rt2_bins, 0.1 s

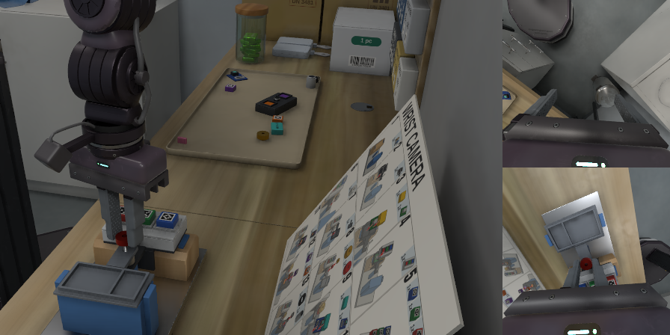R 4 -704 859, 0 0 -100, -57 82 0, 22. L 410 421 975, 0 0 -100, 0 100 0, 110. Base. Camera -131 -1259 1251, 43 77 -47, 88 -48 3

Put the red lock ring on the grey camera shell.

0 128 128 127 128 128 128 224 128 128 128 128 128 128 0 128 128 128
